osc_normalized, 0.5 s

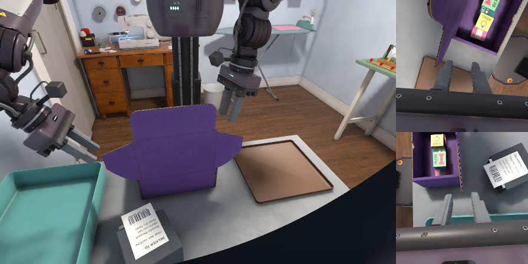R 622 -250 1032, -7 57 -82, 99 13 0, 30. L 528 95 1066, 12 -18 -98, -92 -40 -3, 30. Base. Camera 1003 -33 1371, -79 8 -60, 9 100 1

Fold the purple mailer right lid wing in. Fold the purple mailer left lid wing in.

[0.004, -0.001, -0.003, 0.000, 0.000, 0.000, 0.45, 0.264, 0.139, -0.015, 0.044, 0.057, -0.411, 0.45, 0.000, 0.000, 0.000]
